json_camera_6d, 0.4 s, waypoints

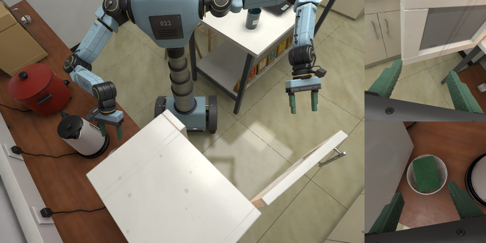R -309 61 875, -5 84 53, -95 -20 22, 70. L 483 -48 791, 13 98 13, -99 13 5, 70. Camera 969, -11 -45 -89
{"right": {"position": [-0.309, 0.061, 0.875], "rotation": [-0.292, 0.496, -0.817, -0.955, -0.199, 0.221], "gripper": 0.070}, "left": {"position": [0.483, -0.048, 0.791], "rotation": [-0.033, 0.136, -0.990, -0.991, 0.126, 0.050], "gripper": 0.070}}

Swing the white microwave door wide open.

{"done": true}
